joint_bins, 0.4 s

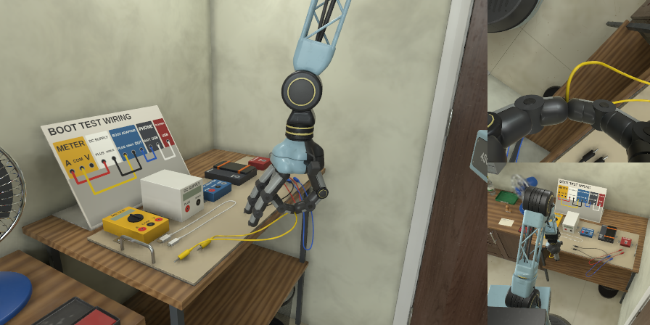R joints 19 33 7 133 -15 14 -22, 515 -101 100, 2 0 -100, 92 40 2, 0, tips 0 -12 159, 30 100 174, 0 6 161, -30 100 174. Torso joints 596. Base. Camera 449 605 452, 24 -92 -32, -97 -26 0

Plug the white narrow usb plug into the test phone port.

123 146 117 131 123 106 129 0 128 128 128 128 128 128 128 128 128 128 128 128 128 128 128 128
